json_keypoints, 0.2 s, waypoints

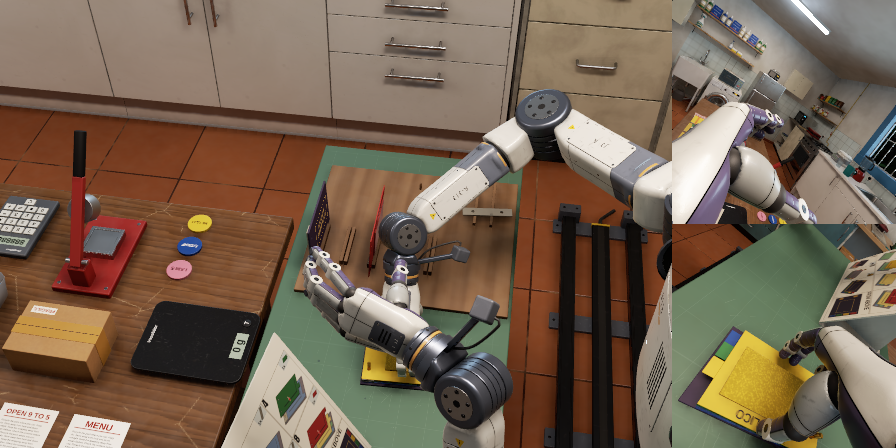R 487 -178 39, -5 -1 -100, -6 100 -1, 74, tips 15 2 125, 24 91 126, 6 91 125, -10 40 66, -21 40 58. L 532 29 487, 38 -92 -11, -88 -33 -34, 96, tips 15 12 123, 21 -106 124, 4 -106 125, -13 -107 122, -28 -104 102. Base. Camera 378 761 1304, 17 -69 -71, -98 -20 -4
{"right": {"points": [492.5, -176.2, 158.7, 489.7, -224.7, 39.3, 483.6, -130.7, 38.4], "thumb": [15.3, 2.0, 124.6], "index": [23.9, 91.1, 125.5], "middle": [6.3, 91.2, 125.3], "ring": [-9.9, 40.4, 65.9], "little": [-21.3, 40.0, 58.4]}, "left": {"points": [485.9, 139.1, 499.8, 481.0, 10.0, 467.2, 583.0, 48.1, 507.1], "thumb": [15.0, 12.0, 123.1], "index": [21.1, -105.6, 124.2], "middle": [4.0, -106.2, 125.3], "ring": [-12.6, -106.9, 121.5], "little": [-28.1, -104.4, 102.2]}, "base": [0.0, 0.0, 0.000]}

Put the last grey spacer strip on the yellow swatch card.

{"right": {"points": [492.6, -176.3, 182.1, 489.7, -224.6, 62.6, 483.7, -130.7, 61.8], "thumb": [15.4, 2.3, 124.6], "index": [23.9, 91.2, 125.6], "middle": [6.3, 91.4, 125.3], "little": [-21.4, 39.0, 59.3]}, "left": {"points": [485.8, 139.1, 499.8, 480.9, 10.0, 467.2, 582.9, 48.1, 507.1]}, "base": [0.0, -0.1, 0.000]}
